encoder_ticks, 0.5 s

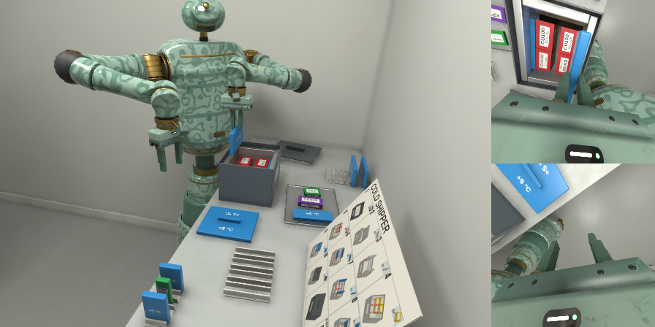R joints 117 66 -123 116 121 -91 53, 397 -331 1092, 0 0 -100, 36 -93 0, 56. L joints 85 8 -80 114 132 -127 100, 308 -21 1131, 0 1 -100, -76 -65 0, 16. Torso joints 440. Base. Camera 1199 -641 1498, -72 54 -44, 59 81 2
3379,2794,650,3367,3422,1016,2647,56,3021,2144,1139,3344,3548,604,3187,16,440,0,0,2048

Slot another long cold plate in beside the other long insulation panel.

3379,2794,650,3367,3422,1016,2647,56,2959,2149,1118,3348,3471,621,3167,11,440,0,0,2048
